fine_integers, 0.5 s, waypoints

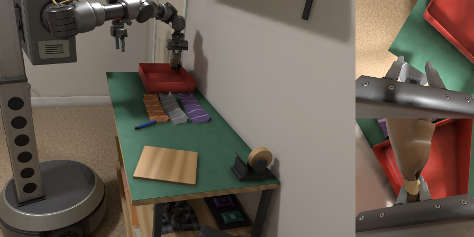R 689 -84 148, 0 0 -100, -93 36 0, 18. L 476 189 170, 9 1 -100, 12 -99 0, 51. Base. Camera -198 -1451 608, 51 74 -44, 85 -53 8
68948,-8384,14842,17776,-25899,11,1764,47567,18928,17039,-31289,-1876,-1413,5121,0,0,0

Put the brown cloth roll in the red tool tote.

68950,-8407,14871,17790,-25885,0,1326,47565,18893,17052,-31283,-1875,-1415,5121,0,0,383
